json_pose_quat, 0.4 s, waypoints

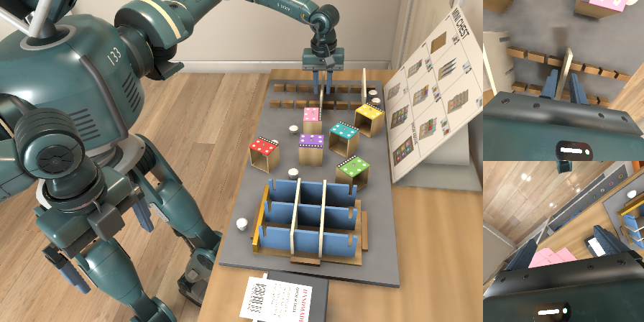R 373 -195 257, 0 0 -100, 0 100 0, 110. L 303 566 72, 0 0 -100, -91 -42 0, 24. Base. Camera 749 -303 706, -50 54 -68, 79 60 -11
{"right": {"position": [0.373, -0.195, 0.257], "rotation": [0.000, 0.000, -1.000, 0.000], "gripper": 0.110}, "left": {"position": [0.303, 0.566, 0.072], "rotation": [0.001, -0.844, 0.537, -0.001], "gripper": 0.024}, "base": [0.000, 0.000, 0.000]}

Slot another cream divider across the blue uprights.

{"right": {"position": [0.374, -0.195, 0.257]}, "left": {"position": [0.302, 0.566, 0.069], "rotation": [-0.002, -0.842, 0.540, -0.005]}}
